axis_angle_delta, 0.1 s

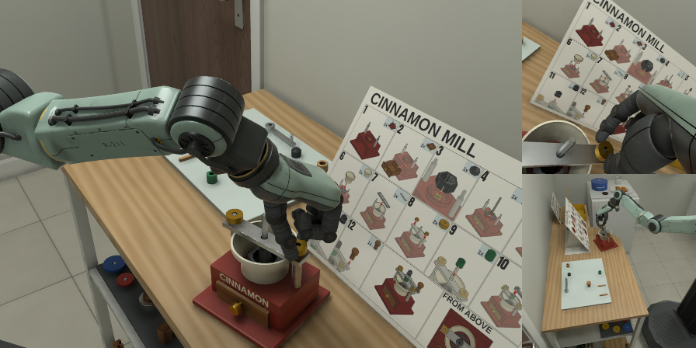R 485 -663 151, 0 1 -100, 93 -36 0, 0, tips 6 44 149, 34 73 150, 8 54 85, -14 51 74. Base. Camera 47 -1087 668, 55 63 -55, 75 -66 0

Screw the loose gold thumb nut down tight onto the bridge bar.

position: 0.0 0.0 0.0; thumb: 1.3 0.6 -0.2; index: -0.7 -0.6 -0.4; middle: 0.0 0.0 0.0; ring: 0.0 0.0 0.0
base: 0.0 0.0 0.0
